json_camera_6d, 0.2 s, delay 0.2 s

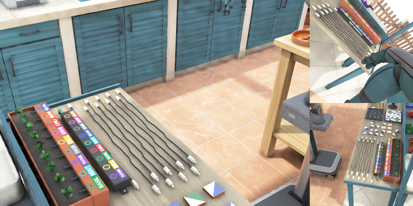R 337 -383 1466, 0 84 54, -85 28 -44, 81, tips 13 -10 103, 18 89 104, 3 90 105. Base. Camera 841, 0 -84 -54
{"arm": {"position": [0.337, -0.383, 1.466], "rotation": [0.522, 0.466, -0.714, -0.853, 0.280, -0.441], "gripper": 0.081, "thumb": [0.013, -0.010, 0.103], "index": [0.018, 0.089, 0.104], "middle": [0.003, 0.090, 0.105]}, "base": [0.000, 0.000, 0.000]}

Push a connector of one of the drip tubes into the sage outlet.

{"arm": {"position": [0.335, -0.383, 1.467], "rotation": [0.523, 0.464, -0.715, -0.853, 0.283, -0.440], "gripper": 0.081, "thumb": [0.013, -0.010, 0.103], "index": [0.018, 0.089, 0.104], "middle": [0.003, 0.090, 0.105]}, "base": [0.033, -0.052, 0.000]}
